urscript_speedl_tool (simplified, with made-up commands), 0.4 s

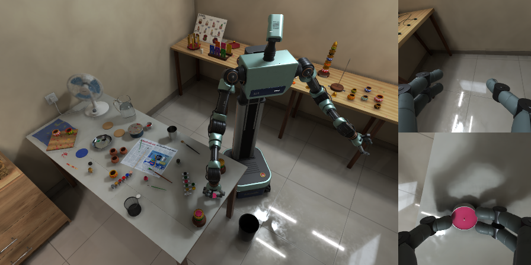R 45 1366 751, 0 100 0, -98 0 22, 30, tips 0 -25 129, 12 22 131, -12 22 131. L 1051 1220 991, 79 59 -19, -40 25 -88, 66, tips 0 43 145, 12 -41 147, -12 -41 146. Base. Camera 1377, -3 72 69, 100 3 0

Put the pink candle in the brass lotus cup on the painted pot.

right: speedl(in_tool([0.000, -0.001, -0.008, 0.00, 0.00, 0.00]), a=5)
right: rq_move(225)
right: set_thumb([0.000, 0.011, -0.002])
right: set_index([0.000, -0.010, -0.003])
right: set_middle([0.000, -0.010, -0.003])
left: speedl(in_tool([0.000, 0.000, 0.000, 0.00, 0.00, 0.00]), a=5)
left: rq_move(121)
left: set_thumb([0.000, 0.000, 0.000])
left: set_index([0.000, 0.000, 0.000])
left: set_middle([0.000, 0.000, 0.000])
set_base([0.000, 0.000, 0.000])
